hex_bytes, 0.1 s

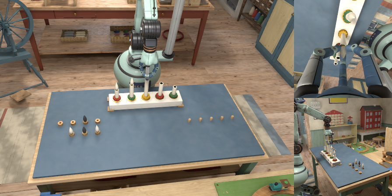R 48 711 909, 0 100 0, 10 0 99, 13, tips 0 -15 146, 13 8 146, -12 7 147. Base. Camera 913, 4 69 72, 100 -6 0

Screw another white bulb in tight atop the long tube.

8007FD806800801A61FF1800800800800800800800800800800800800
